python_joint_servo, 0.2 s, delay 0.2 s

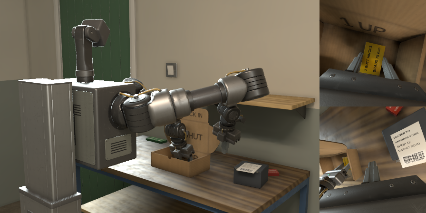R joints 109 42 -117 104 -50 2 -25, 595 -248 139, 31 26 -91, 1 -96 -28, 0. L joints 92 -9 -116 74 -63 -15 -5, 602 -33 21, 41 0 -91, 0 -100 0, 55. Torso joints 694. Base. Camera -758 -1097 598, 73 66 -17, 67 -74 -1
right.servo_j([1.898, 0.734, -2.044, 1.813, -0.880, 0.028, -0.444])
right.gripper.move(0.000)
left.servo_j([1.613, -0.159, -2.030, 1.298, -1.098, -0.259, -0.089])
left.gripper.move(0.055)
torso.move(0.694)
base.move(0.000, 0.000, 0.000)

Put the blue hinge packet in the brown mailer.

right.servo_j([1.898, 0.734, -2.044, 1.814, -0.880, 0.028, -0.443])
left.servo_j([1.610, -0.160, -2.031, 1.299, -1.096, -0.264, -0.087])
left.gripper.move(0.067)
